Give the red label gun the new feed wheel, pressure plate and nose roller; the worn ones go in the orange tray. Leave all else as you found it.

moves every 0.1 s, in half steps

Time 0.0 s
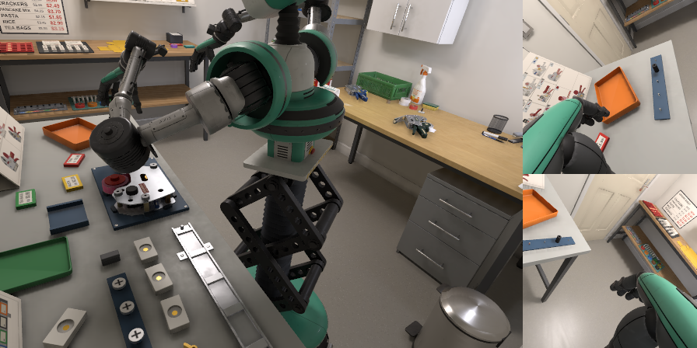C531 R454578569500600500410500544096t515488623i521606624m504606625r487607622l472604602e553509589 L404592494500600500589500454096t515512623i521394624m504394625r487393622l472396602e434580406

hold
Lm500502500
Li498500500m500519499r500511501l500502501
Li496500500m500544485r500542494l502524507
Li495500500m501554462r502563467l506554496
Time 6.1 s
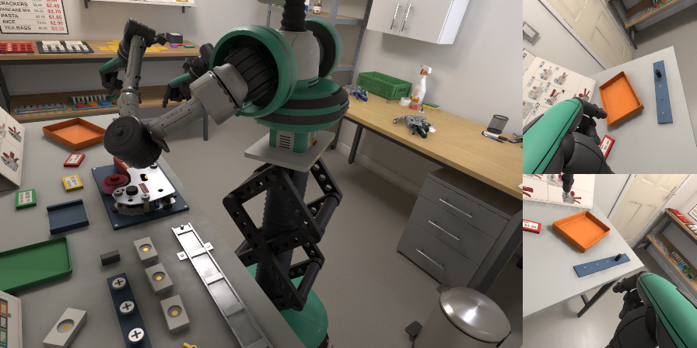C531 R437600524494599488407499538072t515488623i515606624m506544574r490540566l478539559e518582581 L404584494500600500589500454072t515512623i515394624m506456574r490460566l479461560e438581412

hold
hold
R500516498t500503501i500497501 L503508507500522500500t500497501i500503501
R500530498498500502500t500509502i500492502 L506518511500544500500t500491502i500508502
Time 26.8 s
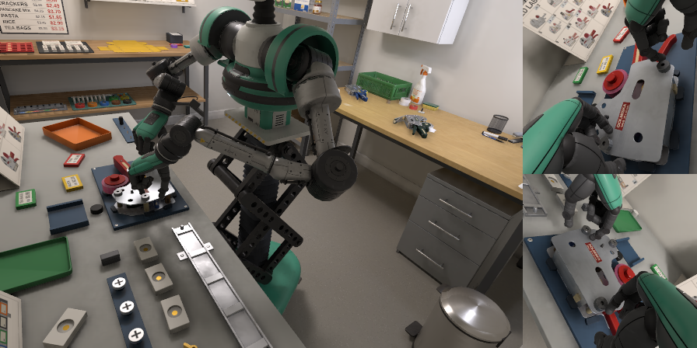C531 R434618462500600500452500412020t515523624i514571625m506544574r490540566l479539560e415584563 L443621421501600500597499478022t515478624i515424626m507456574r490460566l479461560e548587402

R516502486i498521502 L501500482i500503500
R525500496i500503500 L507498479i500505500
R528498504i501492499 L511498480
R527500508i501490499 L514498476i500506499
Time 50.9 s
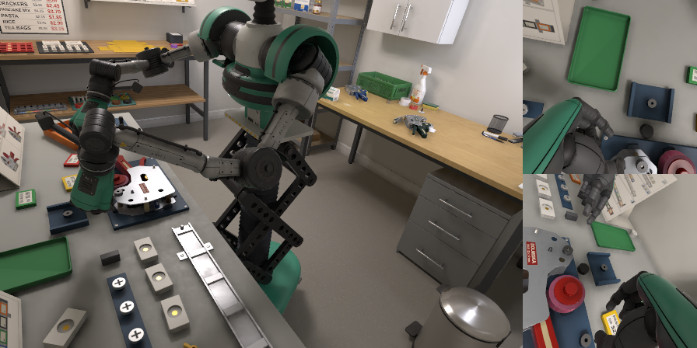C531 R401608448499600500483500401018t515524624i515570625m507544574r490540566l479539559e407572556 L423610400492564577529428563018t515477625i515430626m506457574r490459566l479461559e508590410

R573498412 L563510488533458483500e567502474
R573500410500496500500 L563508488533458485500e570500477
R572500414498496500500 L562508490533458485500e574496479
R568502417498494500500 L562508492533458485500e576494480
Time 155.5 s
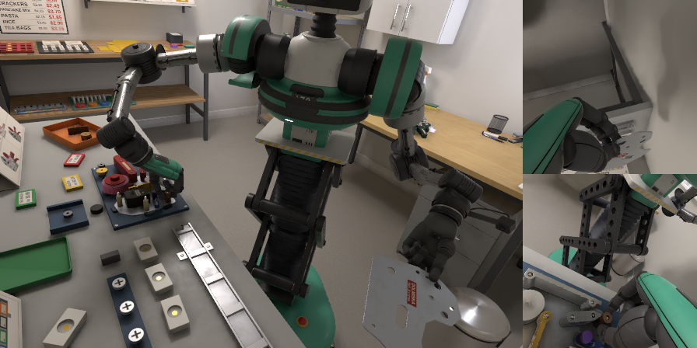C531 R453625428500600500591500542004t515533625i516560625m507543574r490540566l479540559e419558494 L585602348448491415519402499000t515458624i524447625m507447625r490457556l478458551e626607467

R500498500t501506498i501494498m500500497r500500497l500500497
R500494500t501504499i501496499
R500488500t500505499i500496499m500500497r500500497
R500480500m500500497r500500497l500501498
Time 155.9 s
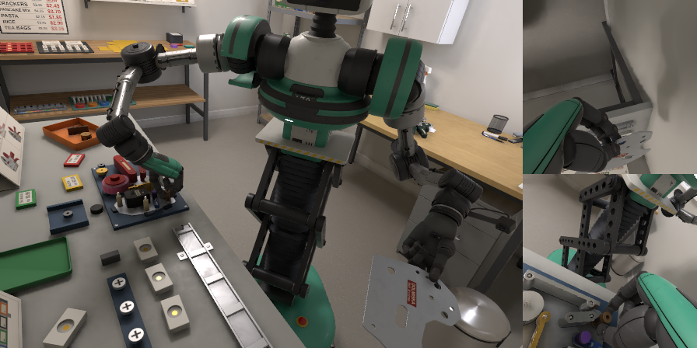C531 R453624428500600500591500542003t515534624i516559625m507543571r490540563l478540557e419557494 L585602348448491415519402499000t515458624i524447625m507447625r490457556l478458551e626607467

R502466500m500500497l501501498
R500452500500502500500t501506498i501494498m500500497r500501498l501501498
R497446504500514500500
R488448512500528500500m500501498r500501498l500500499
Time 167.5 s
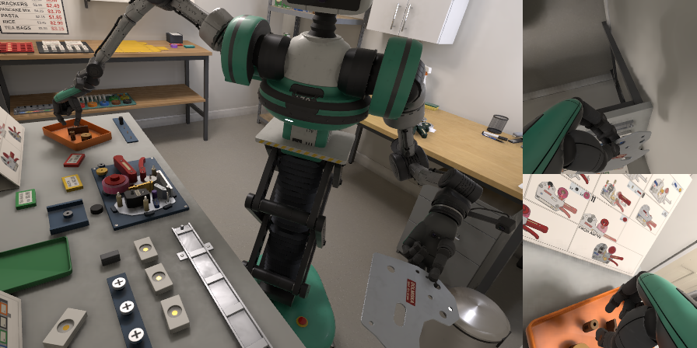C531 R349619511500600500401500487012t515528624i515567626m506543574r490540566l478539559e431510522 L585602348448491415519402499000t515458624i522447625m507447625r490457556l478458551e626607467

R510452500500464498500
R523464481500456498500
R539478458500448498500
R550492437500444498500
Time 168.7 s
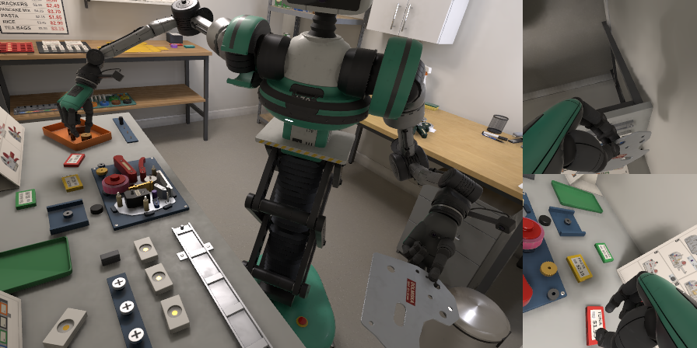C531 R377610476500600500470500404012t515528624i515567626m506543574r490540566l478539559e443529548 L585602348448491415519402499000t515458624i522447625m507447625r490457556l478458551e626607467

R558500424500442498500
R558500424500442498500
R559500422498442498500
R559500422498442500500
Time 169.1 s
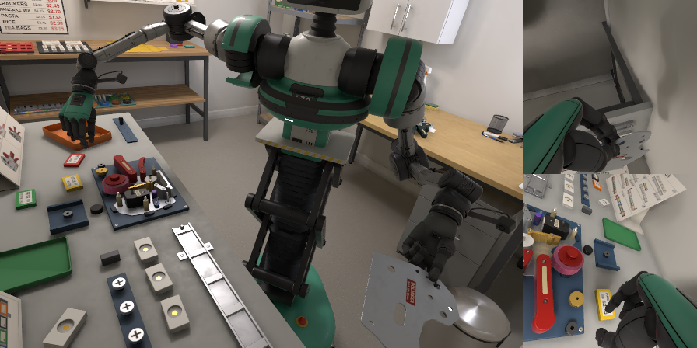C531 R389610460500600500511500401012t515528624i515567626m506543574r490540566l478539559e436534543 L585602348448491415519402499000t515458624i522447625m507447625r490457556l478458551e626607468

R559500422500444500500
R558500424500444500500
R556500430500446498500
R545498442500456498500
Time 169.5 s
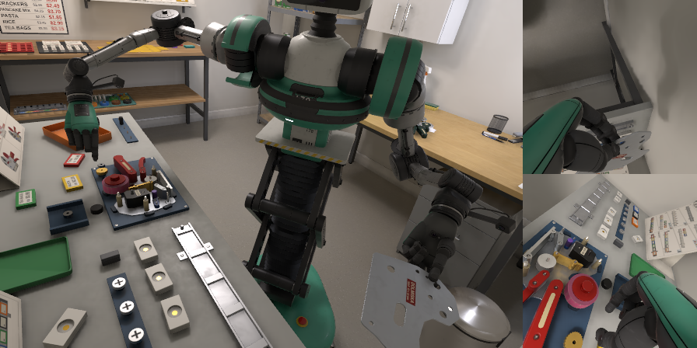C531 R399610447500600499545500411012t515528624i515567626m506543574r490540566l478539559e429538533 L585602348448491415519402499000t515458624i522447625m507447625r490457556l478458551e626607468

R533498459500468500500
R518498478500484500500
R507500493
hold
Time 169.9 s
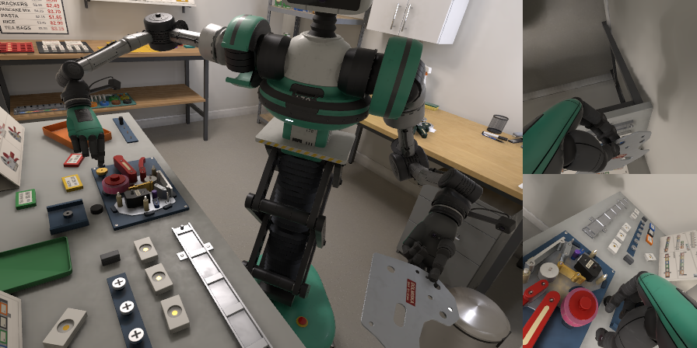C531 R405610439500600500561500421012t515528624i515567626m506543574r490540566l478539559e426540528 L585602348448491415519402499000t515458624i522447625m507447625r490457556l478458551e626607467

hold
R500500502500500500500
hold
B500498496
Lt505459474m497524484 B500492486
B499485472
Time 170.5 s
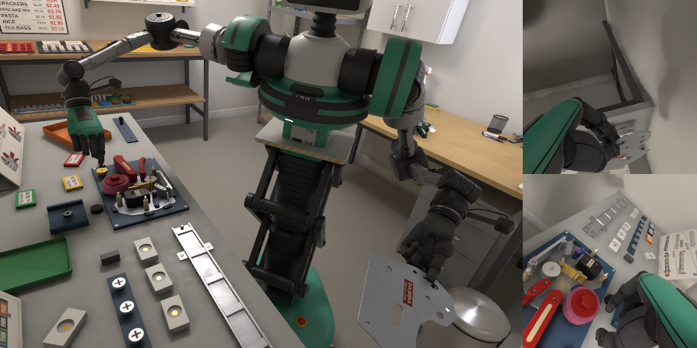C531 R404609442500600500560500420012t515528624i515567626m506543574r490540566l478539559e426540530 L583602348447491416519402498000t515458624i522447625m507447625r490457556l478458551e625607467

B498477458
B497470445
B496464435
B496461427
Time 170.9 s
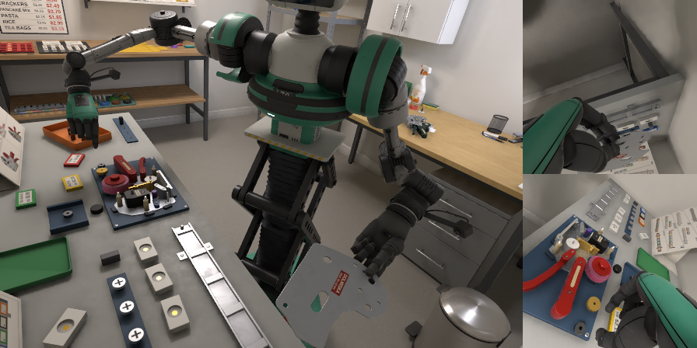C531 R389610469500600500548500412012t515528624i515567626m506543574r490540566l478539559e424540553 L553602350435491425518402496000t515458624i522447625m507447625r490457556l478458551e612607461

B495459422
B495458420
B495458422
B496460427
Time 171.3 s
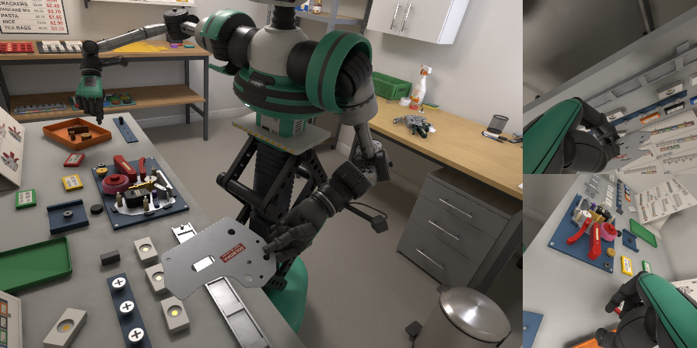C531 R377610506500600500530500405012t515528624i515567626m506543574r490540566l478539559e428540586 L514602358422491438517402492000t515458624i522447625m507447625r490457556l478458551e591607455

B497464435
R502498498 B497470445
B498477456
B499484470
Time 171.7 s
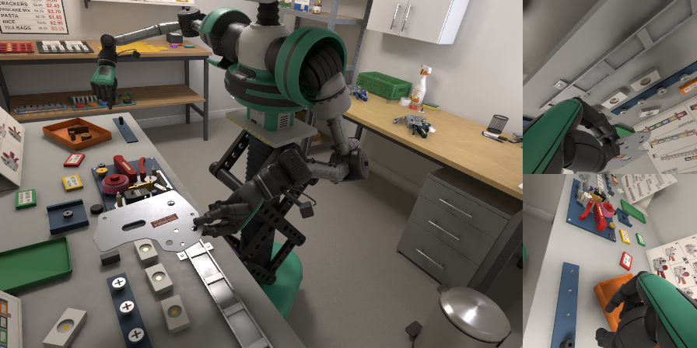C531 R371610546500600499511499401012t515528624i515567626m506543574r490540566l478539559e436540610 L479602374412491454515402489000t515458624i522447625m507447625r490457556l478458551e575607455

B500492485
hold
hold
hold
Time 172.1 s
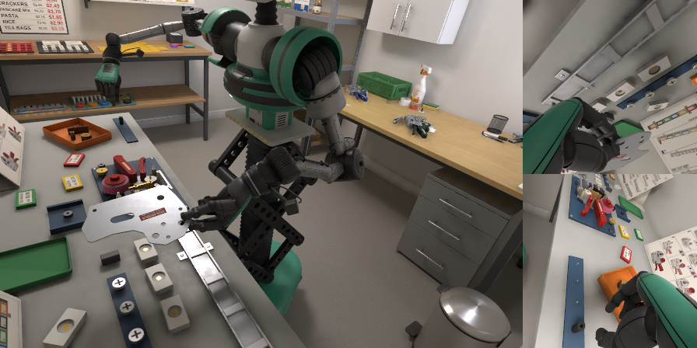C531 R372610551500600500509500400012t515528624i515567626m506543574r490540566l478539559e437540614 L474602376410491457515402489000t515458624i522447625m507447625r490457556l478458551e573607455

hold
hold
R505522507
R511542510
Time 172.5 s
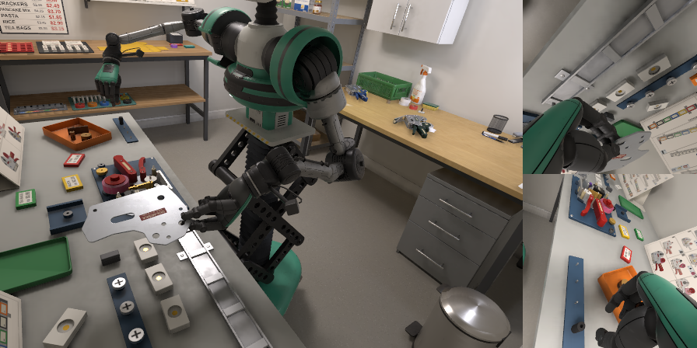C531 R372611551500600500509500400012t515528624i515567626m506543574r490540566l478539559e437540614 L474602377410491457515402489000t515458624i522447625m507447625r490457556l478458551e573607455

R515552510
R511550510
R505544507
R501538504
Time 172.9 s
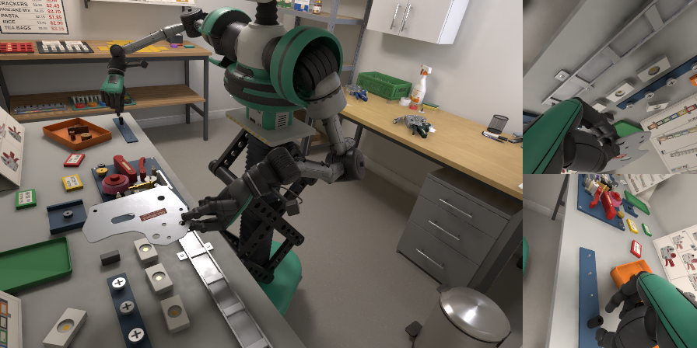C531 R374621552500600499509499400012t515528624i515567626m506543574r490540566l478539559e436541613 L475602376410491457515402489000t515458624i522447625m507447625r490457556l478458551e573607455

R502528500
R502522500
R500512500502500502500
hold
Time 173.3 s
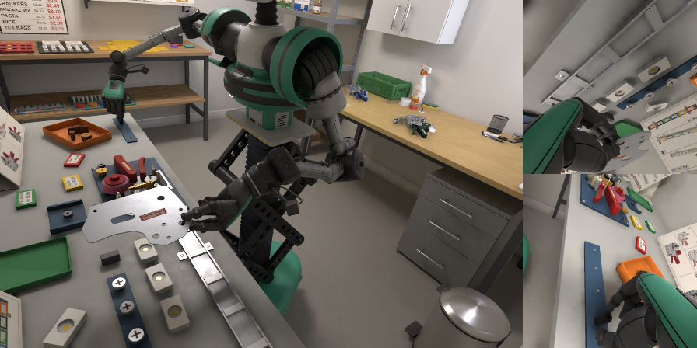C531 R374626553500600500509500400012t515528624i515567626m506543574r490540566l478539559e435541612 L475602376410491457515402489000t515458624i522447625m507447625r490457556l478458551e573607455

R500500500
hold
Rt500503500i500497500
R502498498t500505500i500495500
R503498496500502498500t500505500i500495500 Lt504459474i497519490
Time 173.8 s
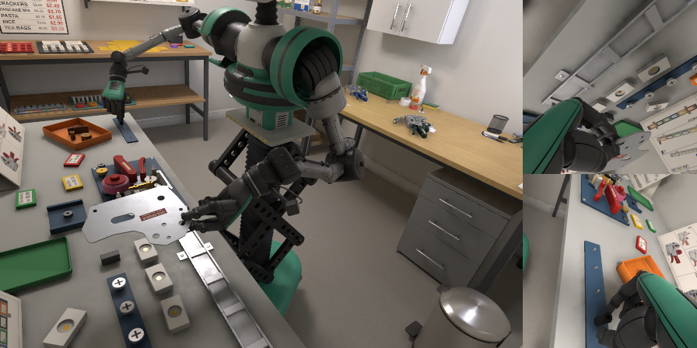C531 R374626552500600500509500400007t515531624i515563626m506543574r490540566l478539559e435541612 L475602376410491457515402489000t515458624i522447625m507447625r490457556l478458551e573607455

Rt500505500i500494500
Rt500503500i500496500
Rt500505499i501494499r500500499
Rt501508497i502491497m500500497r500500497l501501498 Li496518491
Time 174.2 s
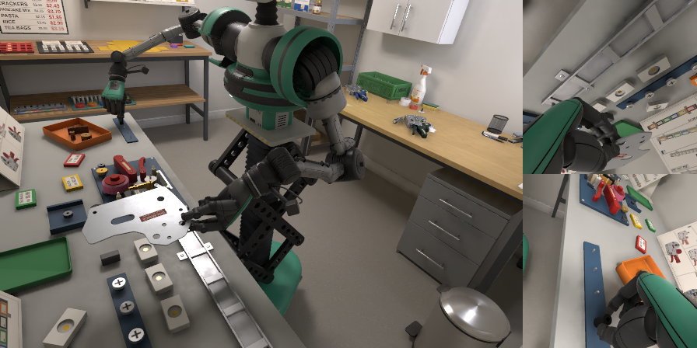C531 R374626552500600500508500400003t515534625i516560626m506543574r490540565l478539559e435541612 L475602376410491457515402489000t515458624i523447625m507447625r490457556l478458551e573607455

R500496500t501511496i502489496
R500492500m500500497r500500497l501500497
R500486500t501511497i501488496m500500497r500500497l500500498 Li495516492
R500480500m500500497r500500497l500500498
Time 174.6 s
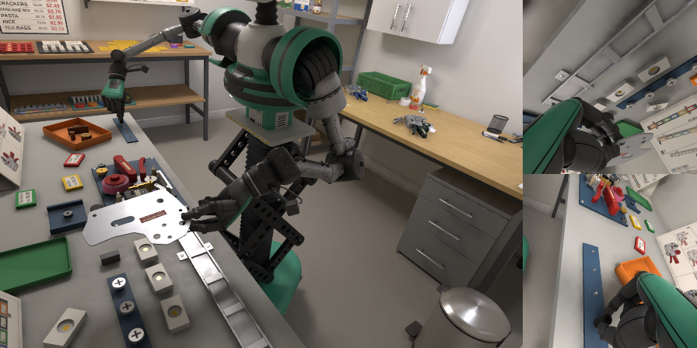C531 R374624552500600500508500400002t515535624i516559625m506544570r490540561l479540556e436541613 L475602376410491457515402489000t514458624i528449624m507447625r490457556l478458551e573607455

R500472500m500500497r500500497l500500498 Li494513494
R500464500 Lt506457473i493508496
R500450500498502500500t501512496i502489496m500500497r500501497l500501498 Li494511495
R500434498498504500500 Lt506458474i495517492m498524484
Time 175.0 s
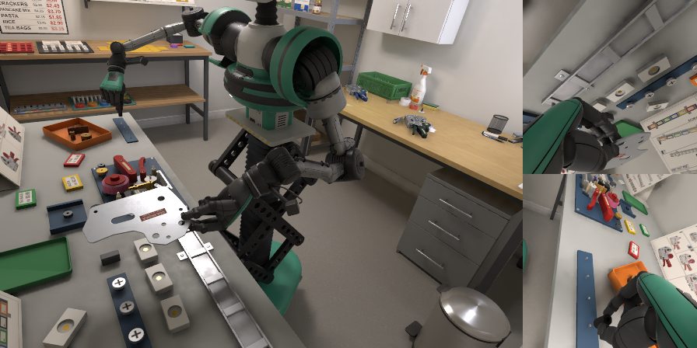C531 R374616552500600500507500400002t515535624i516559625m506544566r490541558l479540553e438540614 L475602376410491457515402489000t514458624i524447625m506447625r490457556l478458551e573607455

R500412498498510500500m500500497l500501498
R500394498500514500500m500500497r499501498l500501498 Li494515493
R500384500500516500500 Lt507457473i493509496
R500382500500516498500t501511497m500501499r500501499e524498512 Li495512494
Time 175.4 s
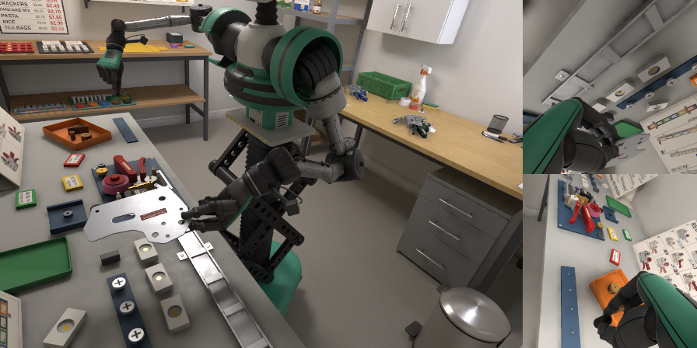C531 R374595552500600500498500400002t515535624i516559625m506544563r490542556l478542551e444536617 L475602376410491457515402489000t513458624i523447625m505447625r490457556l478458551e573607455

R500382498498516498500e519502509 Li497518490m499523485
R500382498498516498500e508500503
R501384496498516498500e502494500 Li495515492
R506386491500516500500 Li496516492
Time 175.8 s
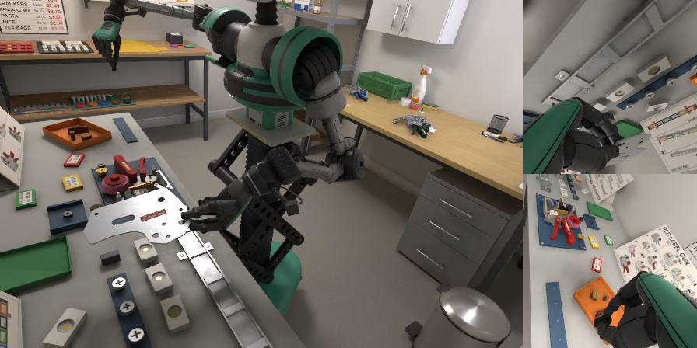C531 R374570552500600500486500401002t515535624i516559625m506545563r490542556l478542551e447536618 L475602376410491457515402489000t513459624i526449624m506447625r490457556l478458551e573607455

R521400469500516500500
R539422443500518498500 Lt508457473i494512494
R553454419498518498500
R561480406498516500500 Li494514494
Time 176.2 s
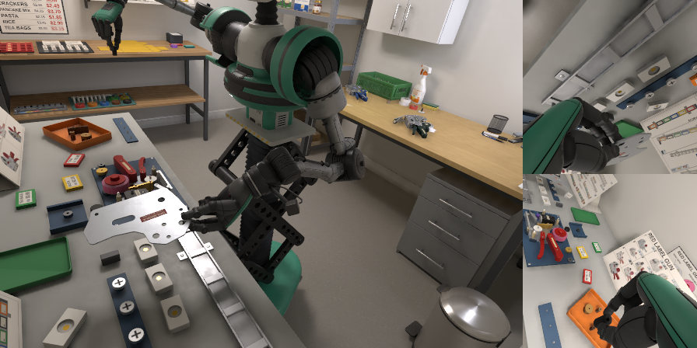C531 R383557540500600500473500404002t515535624i516559625m506545563r490542556l478542551e446535617 L475602376410491457515402489000t514458624i525448624m506447625r490457556l478458551e573607455

R566494401500516500500 Li495515492
R566498401500516498500 Li495517491
R568500401498516498500
R568500401498516500500
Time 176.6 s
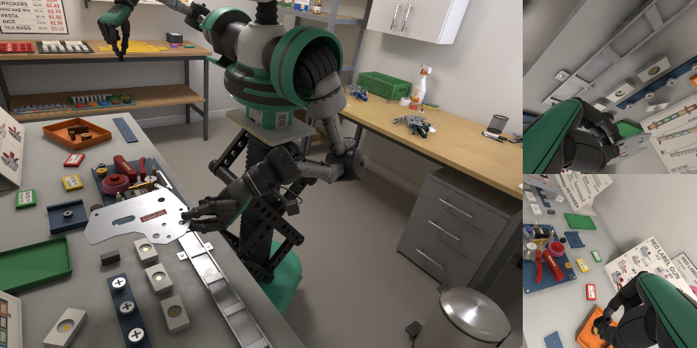C531 R396557520500600500463501407002t515535624i516559625m506545563r490542556l478542551e441535615 L475602376410491456515402489000t514459624i525448624m506447625r490457556l478458551e573607455

R568500401498514500500 Li494515493
R568500401500514498500
R568500401500516498500 Lt508457472i493513493
R566500401500516500500e400528399 Li492512494
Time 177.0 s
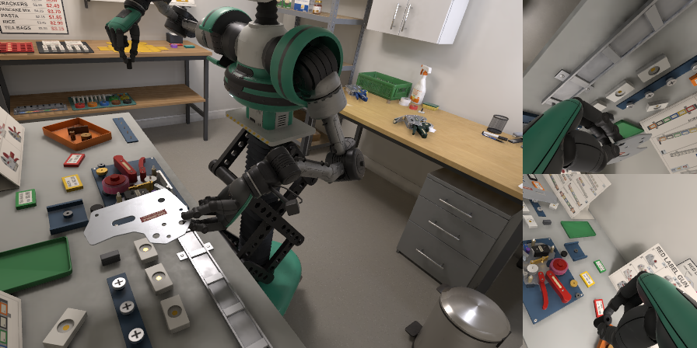C531 R410557500500600500453500412002t515535624i516559625m506545563r490542556l478542551e424540603 L475602376410491456515402489000t514458624i523447624m506447625r490457556l478458551e573607455

R566500401498516500500 Lt509457472i494515492
R568500401500516500500 Lt509458473i497520490
R570500402500516498500
R570500402500516500500e449488346
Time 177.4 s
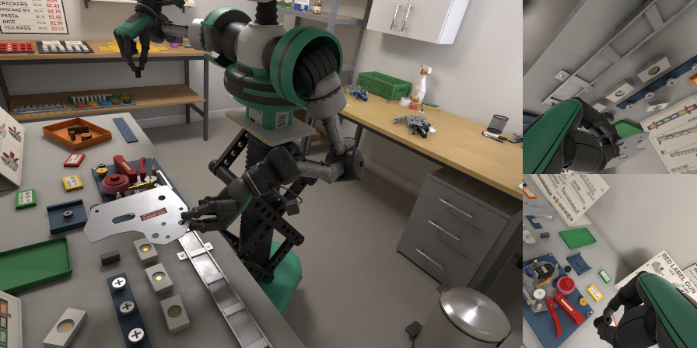C531 R423557480501600500443500418002t515535624i516559625m506545563r490542556l478542551e406543577 L475602376410491456515402489000t514458624i522447625m506447625r490457556l478458551e573607455

R568500401500516500500
R568500403500516500500
R570500404500516500500t502512496r499501500e502458359
R570498404500516502500e516442371
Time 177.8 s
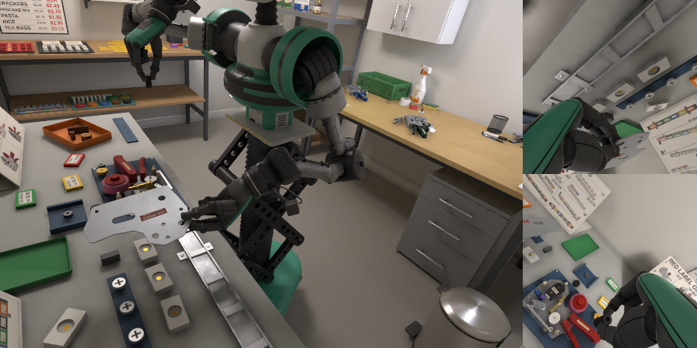C531 R436557460500600500434501425002t515535624i516559625m506545563r490543556l478542551e401537546 L475602376410491456515402489000t514458624i522447625m506447625r490457556l478458551e573607455

R568498403500516502500e529436381
R568498403498514500500e540442387
R566506405498516500500e551452393
R563516409498516500500e557448408
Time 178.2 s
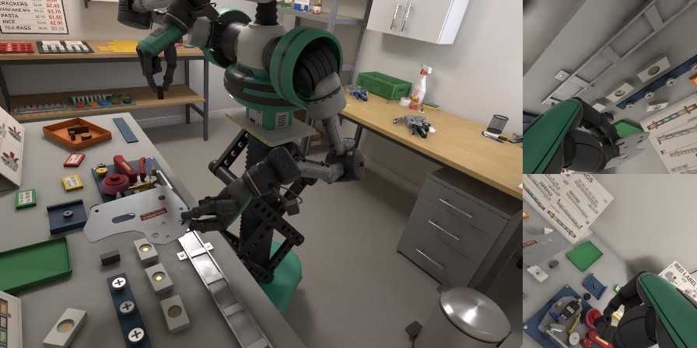C531 R450558440500600501426500433002t516535624i516559625m506545563r490543556l478542551e409525522 L475602376410491456515402489000t514458624i522447625m506447625r490457556l478458551e573607455

R550542429498518500500e553452431
R532566450498518500500e538478451
R514586476498516500500e517514466
R503594492498514498500e506532477
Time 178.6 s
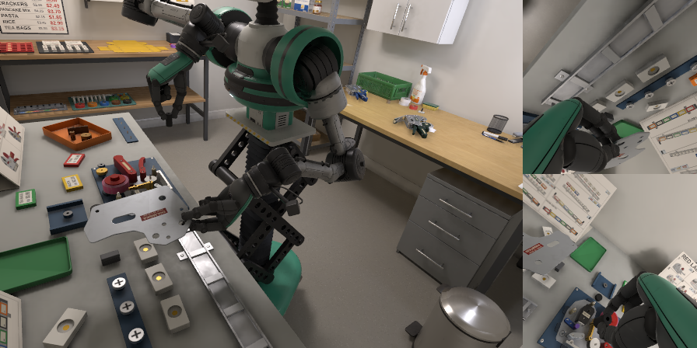C531 R456572431500600500418500442002t516535624i516559625m506545563r490543556l478542551e417521510 L475602376410491457515402489000t514458624i522447625m506447625r490457556l478458551e573606455

R498598502498512498500
R500598502500512500500
R500594502500512500500
R502596502500512500500
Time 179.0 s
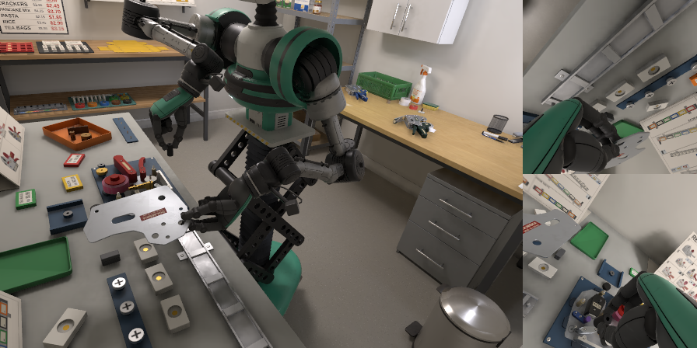C531 R456592431500600500414500450002t516535624i516559625m506545563r490543556l478542551e417530506 L475602376410491457515402489000t514458624i522447625m506447625r490457556l478458551e573607454

R502596502500512500500
R500594502500514502500
R498582502500512502500
R500564502500508500500
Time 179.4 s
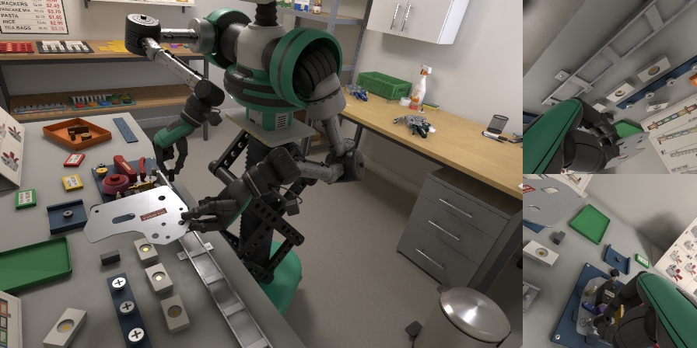C531 R456609431500600500410500457002t516535624i516559625m506545563r490543556l478542551e419540502 L475602376410491457515402489000t514458624i522447625m506447625r490457556l478458551e573607454

R500534502
R500512502
hold
hold
R494506497500502500500
